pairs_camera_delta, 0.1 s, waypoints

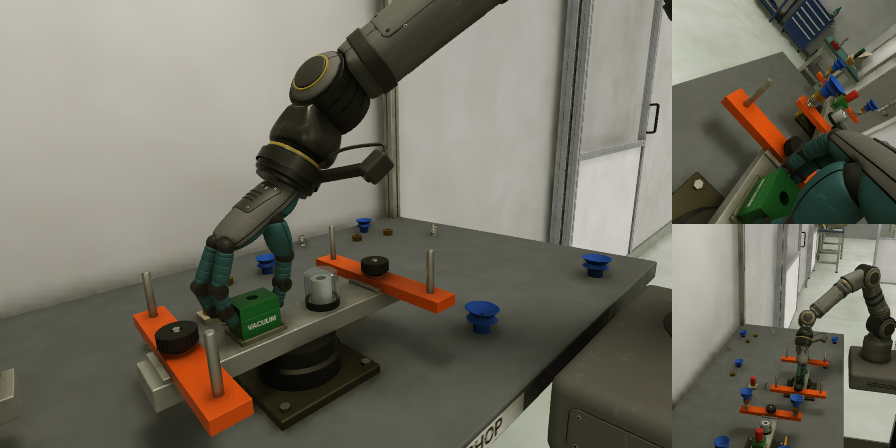R -76 75 359, 3 97 25, -79 18 -59, 35, tips 12 16 104, 17 63 105, 3 64 105. Base. Camera 247, -6 -97 -23

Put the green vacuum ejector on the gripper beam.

position x=+1 y=+4 z=+1 rotation rx=-0.1 ry=+0.0 rz=-0.4 grip=-15 thumb thumb_x=+2 thumb_y=+14 thumb_z=-2 index index_x=+0 index_y=-10 index_z=-2 middle middle_x=+0 middle_y=-6 middle_z=-1 | base forward=+0 left=-1 turn_left=+0.0
